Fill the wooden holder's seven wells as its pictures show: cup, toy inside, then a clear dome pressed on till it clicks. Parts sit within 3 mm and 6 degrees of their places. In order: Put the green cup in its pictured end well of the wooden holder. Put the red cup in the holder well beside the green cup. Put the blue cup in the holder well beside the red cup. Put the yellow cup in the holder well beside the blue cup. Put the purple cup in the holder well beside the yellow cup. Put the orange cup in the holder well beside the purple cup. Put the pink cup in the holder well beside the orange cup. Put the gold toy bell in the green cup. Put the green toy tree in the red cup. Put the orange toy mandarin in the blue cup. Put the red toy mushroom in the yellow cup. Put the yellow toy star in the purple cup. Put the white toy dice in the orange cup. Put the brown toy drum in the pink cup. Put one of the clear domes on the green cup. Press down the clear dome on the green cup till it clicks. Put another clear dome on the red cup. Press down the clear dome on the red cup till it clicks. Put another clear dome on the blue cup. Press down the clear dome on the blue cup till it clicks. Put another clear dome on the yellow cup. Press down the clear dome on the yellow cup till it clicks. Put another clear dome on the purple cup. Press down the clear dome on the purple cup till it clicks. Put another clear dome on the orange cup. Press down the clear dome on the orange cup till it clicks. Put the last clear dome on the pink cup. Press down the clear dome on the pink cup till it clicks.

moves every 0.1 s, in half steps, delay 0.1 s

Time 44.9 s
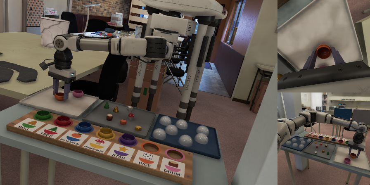C519 R432599483501600500411500546049e521528468

hold
R500486500e499488502
R504470498e506478502
R524454483e530470499
R547450464
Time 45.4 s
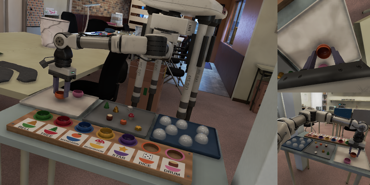C519 R432596483501600500411501546048e522525468

R568460448
R578478440e584488495
R585490435e589492499
R585496435e587498502
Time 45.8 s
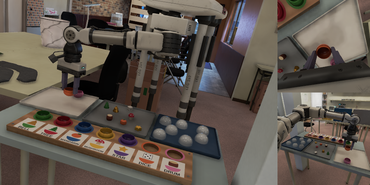C519 R446588472500600500411500546048e536521467

R585500435e581500506
R583500436e576498509
R583500436
R585500435
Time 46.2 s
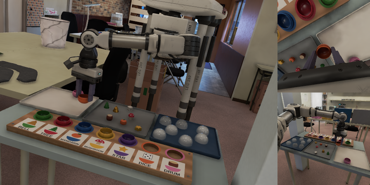C519 R464588458500600501411500546048e554521468

R585500435e565504516
R586500436e561500518
R586500436e553502518
R585500435e551504518
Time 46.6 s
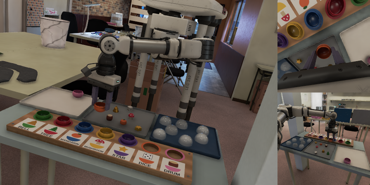C519 R482588444500600501411500546048e569522471

R583500436e546508518
R583500436e539504517
R583502436e535504517
R585500435e530508513
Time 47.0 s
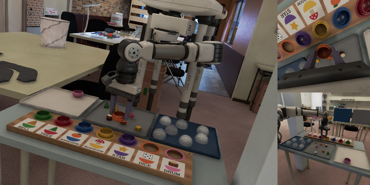C519 R502588427500600501411500546048e580523476

R585504435e525512510
R582508438e520510509
R572514445e514510508
R558518455
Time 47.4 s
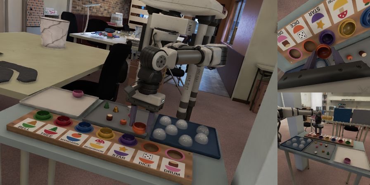C519 R518589415500600501411500546048e584525478

R537520472
R518518485
R506510495
hold
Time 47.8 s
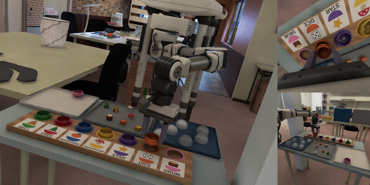C519 R527593408500600501411500546048e585528478

hold
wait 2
R500510500
R500520500
R500524500
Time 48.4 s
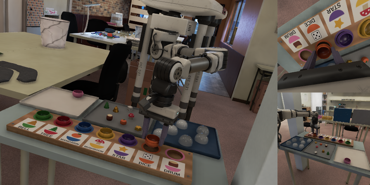C519 R527594408501600501411500546048e585529478

R500520500
R500514500
R500510500
hold
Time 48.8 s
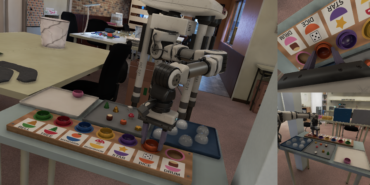C519 R527598408501600501411500546048e585531477

hold
hold
R500500500500500500508
hold
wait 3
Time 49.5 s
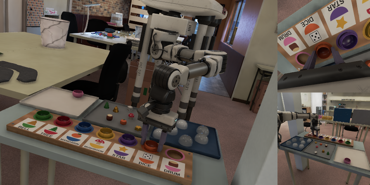C519 R527599408501600501411500546049e585532477

hold
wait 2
R500486500
R495470504e499478502
R477460526e502472504
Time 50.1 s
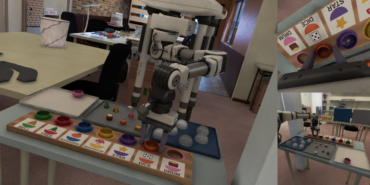C519 R527598408501600501411500546056e585531478

R456460550e506470509
R439472567e504476508
R431484574e500486503
R429494577e496488499
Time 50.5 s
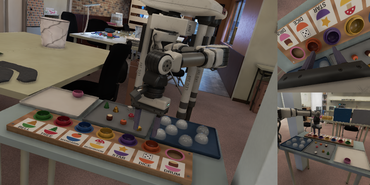C519 R519590417501600500411500546056e586525479

R429498577e491490496
R429500577e481490492
R428500579e478492490
R428502579e475496487
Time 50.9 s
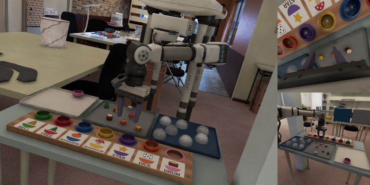C519 R504589434501600500411501546056e583523478

R429500577e467494484
R428500579e461492483
R428500579e457492482
R429500577e449492482
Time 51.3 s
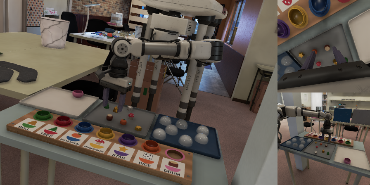C519 R488589452501600500411501546056e576521474

R429500577e445494481
R428500579e438496481
R428500579e429496482
R431502578e427496486
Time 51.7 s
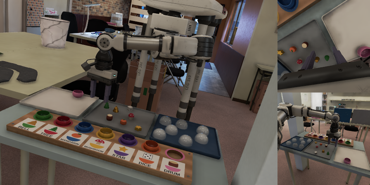C519 R471589471501600500411501546056e560519469

R429502577e423496488
R429502577e419500490
R432504577e416498495
R439510567e423502498
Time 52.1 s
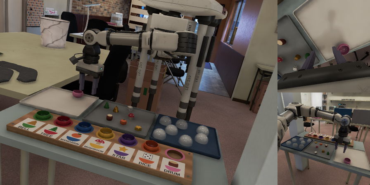C519 R458589486501600500411501546056e546519468

R449512555e437506500
R466514538e458508500
R482514519
R493510507
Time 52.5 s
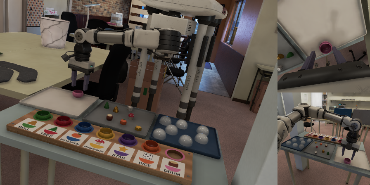C519 R448592499501600500411501546056e532520468

hold
hold
hold
hold
R500512500500500500497
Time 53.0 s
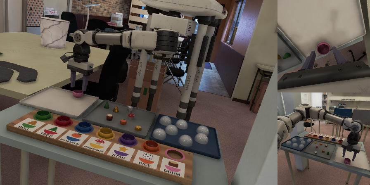C519 R447593500501600500411500546056e531520468

R500522500500500500496
R500526500
R500524500
R500518500
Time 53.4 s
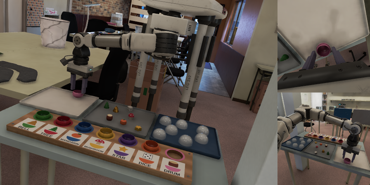C519 R447597500501600500411500546052e530523467

R500510500
hold
hold
R500500500500500500497
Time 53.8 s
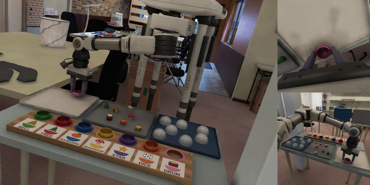C519 R447599500501600500411500546052e530524467

R500500500500500500496
hold
hold
hold
R500500500500500500497
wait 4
R500484500
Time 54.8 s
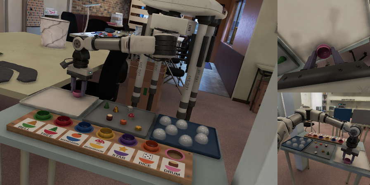C519 R447599500501600500411500546047e530524467

R505468496e510478502
R526456477e538472502
R548452456e568476501
R565462438e588482503
